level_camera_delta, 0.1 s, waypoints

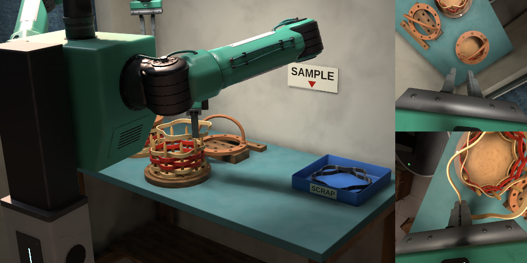R -31 563 1642, 1 100 -1, 1 1 100, 2. L -191 305 2012, 1 100 0, -100 1 2, 24. Base. Camera 746, -1 32 95, 100 4 0

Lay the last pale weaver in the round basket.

R476505531501493501498 L499500500500499501500 B500500500
